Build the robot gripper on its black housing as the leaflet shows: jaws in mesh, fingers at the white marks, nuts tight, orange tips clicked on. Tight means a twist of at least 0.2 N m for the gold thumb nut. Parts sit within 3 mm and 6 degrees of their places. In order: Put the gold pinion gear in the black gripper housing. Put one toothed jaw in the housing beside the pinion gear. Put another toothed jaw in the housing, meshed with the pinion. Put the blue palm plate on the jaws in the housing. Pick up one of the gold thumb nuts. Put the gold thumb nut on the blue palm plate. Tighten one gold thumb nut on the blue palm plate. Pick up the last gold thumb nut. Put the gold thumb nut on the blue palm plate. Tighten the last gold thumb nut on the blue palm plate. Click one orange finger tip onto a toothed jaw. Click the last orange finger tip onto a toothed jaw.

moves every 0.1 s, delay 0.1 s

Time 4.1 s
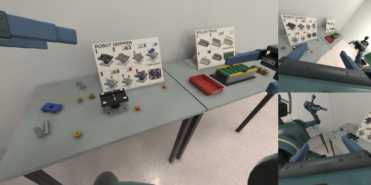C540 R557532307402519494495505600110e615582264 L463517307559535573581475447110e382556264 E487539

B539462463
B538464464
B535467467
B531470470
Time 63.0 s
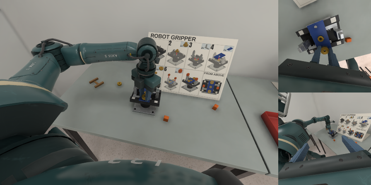C545 R596530243427519566568505573110e608580171 L506597340500600500562500422024e432548338 E533545

L501502500500557500500
L501502500500558500500
L501502500500558500500
L501501500500558500500
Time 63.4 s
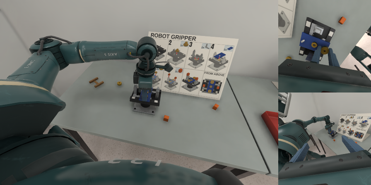C545 R596530243427519566568505573110e609580171 L506597340500600500495500400024e432546339 E533545

L501501500500558500500
L501501499500558500500
L501501499500557500500
L501501499500558500500
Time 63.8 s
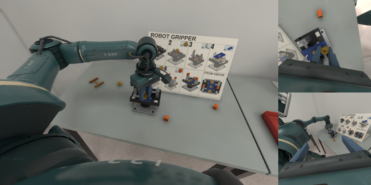C545 R596530243427519566568505573110e608580171 L506597341500600500416500445024e431546338 E533545

L500501499500558500500e500496500
L500501499500558500500
L500501499500558500500
L500501499500558500500
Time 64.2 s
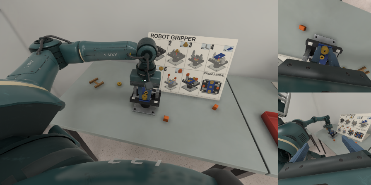C545 R596531243427519566568505573110e608580171 L506597341501600500403501525024e431546338 E533545

L500501499500557501500
L500501499500554501500
L499501499500548500500
L499501499500529500500
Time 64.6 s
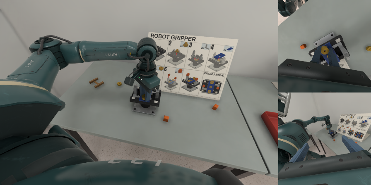C545 R596531243427519566568505573110e608580171 L506597340501600500451501587024e432546339 E533545

L499501499500511501500
hold
hold
L500500500500500500500
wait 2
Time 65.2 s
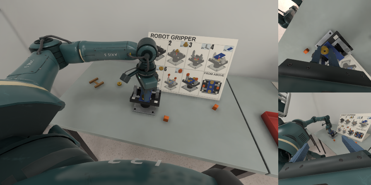C545 R596530243427519566568505573110e608580171 L506597340501600500468501595024e431546339 E533545

hold
L499500500500495500510
L499500500500488501507
L499500500499471501500
L500500500500454500500
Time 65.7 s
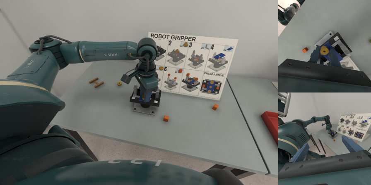C545 R596530243427519566568505573110e608580171 L506597340500600500460500592031e431546339 E533545

L500500500500445500500
L500500500500442500500
L500501500500442500500
L500500500500443500500e499499500
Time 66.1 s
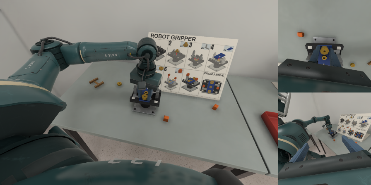C545 R596530243427519566568505573110e608580171 L506597340500600499405500531031e432547338 E533545

L500500500500444500500
L500500500501443500500
L500500500501443500500
L500500500500443500500
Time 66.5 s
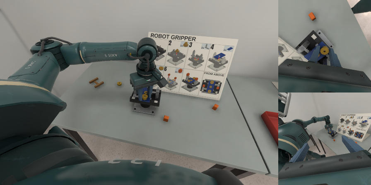C545 R596530243427519566568505573110e608580171 L506597340500600500413500451031e432547338 E533545

L500500500500443499500
L500500500500442500500e500499500
L500500500500443500500
L501500500500443500500
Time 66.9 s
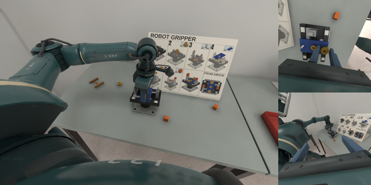C545 R596531243427519566568505573110e608581171 L506597340500600499478499402031e432548338 E533545

L500501500500443500500
L500500500500443500500
L500500500500443500500
L500500500500443500500e499500500
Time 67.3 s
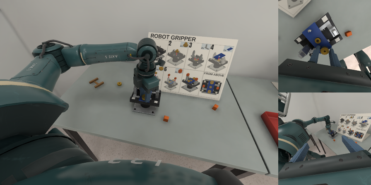C545 R596531243427519566568505573110e608581171 L506598340500600499558499418031e432549338 E533545

L500500500500443500500
L500500500500443500500
L500500500500443501500
L500500500500443501500
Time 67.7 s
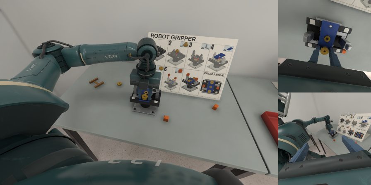C545 R596530243427519566568505573110e608580171 L506597340500600499599500488031e432549338 E533545

L500500500500443500500e500499500
L500500500500443500500
L500500500500443500500
L500500499500447500469
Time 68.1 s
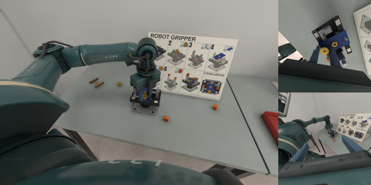C545 R596530243427519566568505573110e608580171 L506597341500600499582500557031e432550338 E533545

L500500500500470500500
L500500500500499500500
L500500500500527500500
L500500500500547500500
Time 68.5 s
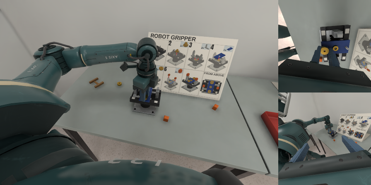C545 R596531243427519566568505573110e608580171 L506597340500600499554500584024e432551338 E533545

L500500500500555500500
L500500500500557500500
L500500500500557500500e501494501
L500500500500557500500
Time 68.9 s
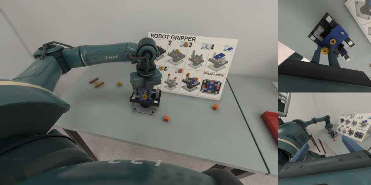C545 R596531243427519566568505573110e608580171 L506597340500600499598500520024e432550338 E533545

L500500500500557500500
L500500500500557500500
L500500500500558500500
L500500500500557500500
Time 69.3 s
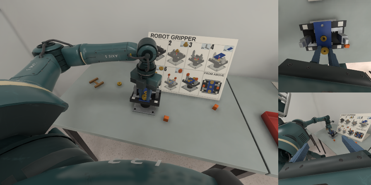C545 R596530243427519566568505573110e608580171 L506597340500600499586500450024e432549338 E533545

L500500500500557500500
L500500500500557500500
L500500500500557500500
L500500500500557500500
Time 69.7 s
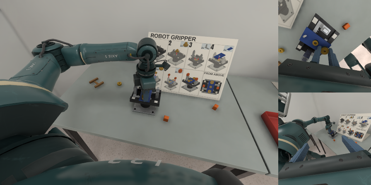C545 R596530243427519566568505573110e608580171 L506597340500600500510500401024e432549338 E533545

L500500500500557500500e498496500
L500500500500557500500
L500500500500557500500
L500500500500557500500
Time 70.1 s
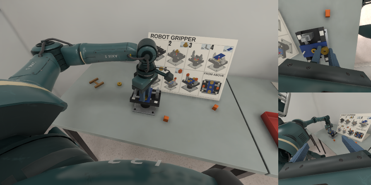C545 R596531243427519566568505573110e608581171 L506598340500600500442500419024e432548338 E533545

L500500500500557500500
L500500500500557500500
L500500500500557500500
L500500500500558500500
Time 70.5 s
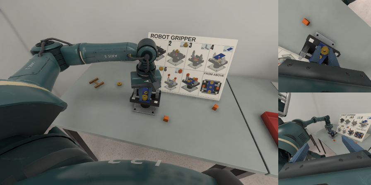C545 R596531243427519566568505573110e608581171 L506598340500600500401500489024e431548338 E533545

L500499500500557500500
L500499500500557500500e501494501
L500499500500557500500
L500499500500553500500
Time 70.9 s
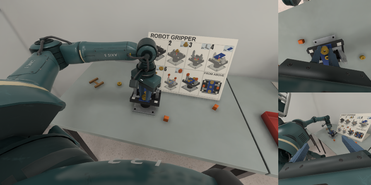C545 R596530243427519566568505573110e608580171 L506597340501600499432501574024e431546338 E533545

L500499500500534500500
hold
hold
hold
